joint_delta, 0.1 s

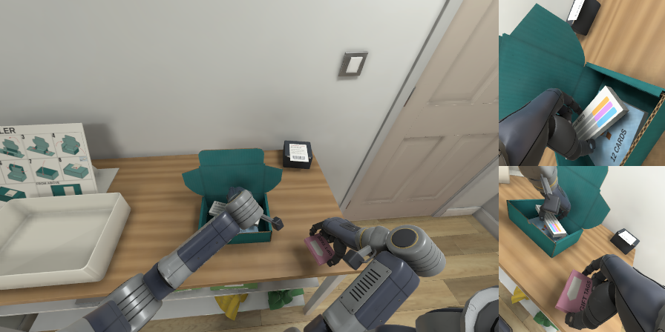R joints -62 22 108 127 21 -109 -51, 350 -234 93, -1 21 -98, 96 26 5, 49, tips 15 3 124, 15 89 126, 6 45 63, -10 43 56, -22 42 51. L joints -1 35 -53 87 -9 -87 26, 509 -3 63, 13 36 -93, -94 35 1, 29, tips 15 -16 124, 16 -74 125, 6 -45 62, -10 -43 56, -22 -41 51. Torso joints 587. Base. Camera 115 -9 653, 72 -7 -69, -10 -99 0

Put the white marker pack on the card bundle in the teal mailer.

R500500500500500500500485t501518500i501481500m500500500r500500500l500500500 L508480491486484534505484t501482497i501517497m500500500r500500500l500501500 B500500500
